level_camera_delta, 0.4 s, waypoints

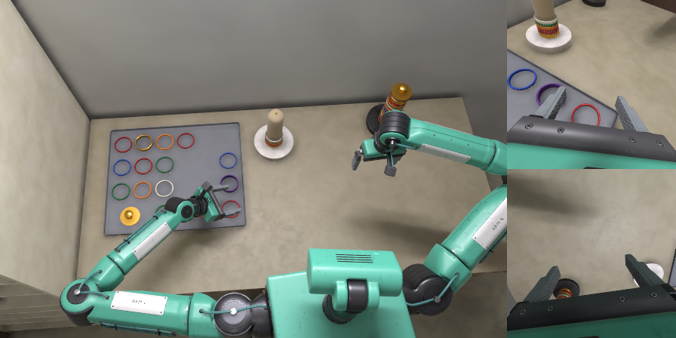R 358 1210 566, 0 100 0, -99 0 -15, 110. L -79 1422 530, 72 58 37, 46 1 -89, 84. Base. Camera 2281, 0 91 41, 100 0 0

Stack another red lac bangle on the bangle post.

R500500500 L476540484500498500500 B500500500
